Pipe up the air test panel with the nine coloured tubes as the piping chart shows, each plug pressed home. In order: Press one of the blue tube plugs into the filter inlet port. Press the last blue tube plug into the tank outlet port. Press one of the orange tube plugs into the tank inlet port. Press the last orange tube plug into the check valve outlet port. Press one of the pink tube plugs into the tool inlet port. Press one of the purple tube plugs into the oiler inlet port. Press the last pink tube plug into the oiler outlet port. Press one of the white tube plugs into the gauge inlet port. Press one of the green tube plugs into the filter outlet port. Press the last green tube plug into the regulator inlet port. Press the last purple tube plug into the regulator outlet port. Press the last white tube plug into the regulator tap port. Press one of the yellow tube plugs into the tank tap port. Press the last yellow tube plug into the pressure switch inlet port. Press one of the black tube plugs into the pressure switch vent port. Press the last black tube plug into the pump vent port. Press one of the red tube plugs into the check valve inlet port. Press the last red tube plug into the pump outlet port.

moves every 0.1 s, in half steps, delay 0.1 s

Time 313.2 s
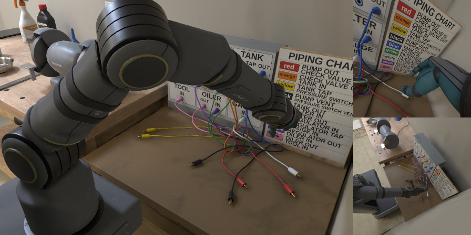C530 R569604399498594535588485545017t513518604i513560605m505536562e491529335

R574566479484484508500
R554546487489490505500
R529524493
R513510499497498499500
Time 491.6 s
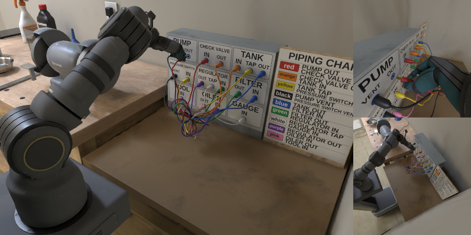C530 R501577480542576549577500436004t515527605i513549606m506538552e470538394

R511498510t501511497i502489496
R509500506
R508500505
R507502503
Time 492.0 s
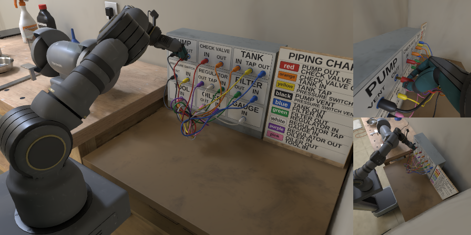C530 R502577481542577549576500435004t515527605i514549606m506538552e469539396

R505500504
R506498506
hold
Ri501488496
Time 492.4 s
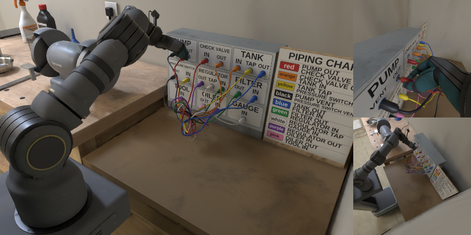C530 R503577482542577549576500435003t514528605i514549606m506538552e469540397

Rt502513496i502486495
Rt502515495i503484494
Rt503517494i504481493
Rt503519493i504480492
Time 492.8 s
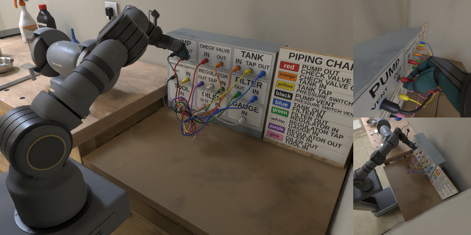C530 R503577482542577549576500435003t514528605i513549606m506538552e469540397

Rt503521491i504478490
R503500505500502500500
R505498508500506500500t503521492
R509498514500510500500t503520492
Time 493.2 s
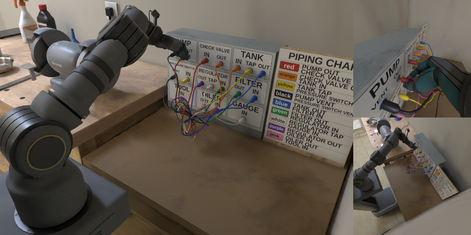C530 R503577482542577548576500434003t514529604i514549606m506538552e468540398

R509500518500512500500
R509500518500514500500
R511500517500512500500
R511500517500510500500
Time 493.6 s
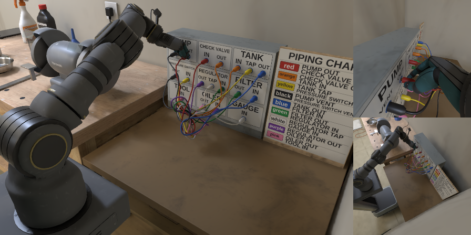C530 R504577484546577545570500429002t511530604i514550606m506538552e464544403

R511502514t507518493
hold
R509502511502500499500t505518493
hold
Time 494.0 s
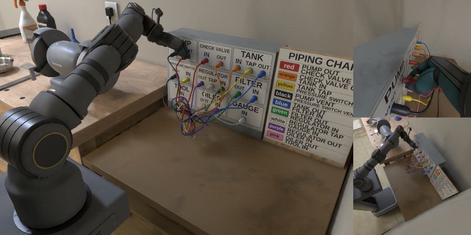C530 R504577485547577543568499427001t509530603i514550606m506538552e462546405

hold
hold
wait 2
R504502510
R504500510501502502500t509518493
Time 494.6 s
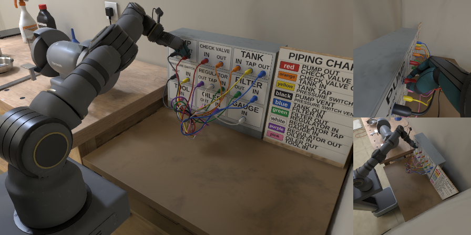C530 R505577485547577543568499427000t507531603i514550606m506538552e462547405

R506500510
R508500509
R510504508
R511506507502498499500
